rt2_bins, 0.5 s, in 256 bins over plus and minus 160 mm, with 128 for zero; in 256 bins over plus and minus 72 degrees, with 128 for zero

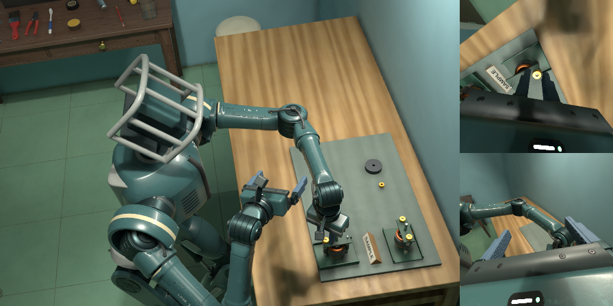R 385 -50 432, 22 94 -25, 96 -17 21, 110. L 497 0 117, -1 0 -100, -93 36 1, 24. Base. Camera 596 -992 1635, -22 63 -75, 97 23 -10

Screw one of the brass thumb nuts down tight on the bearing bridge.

0 128 128 128 128 128 128 0 128 128 128 129 128 229 200 128 128 128
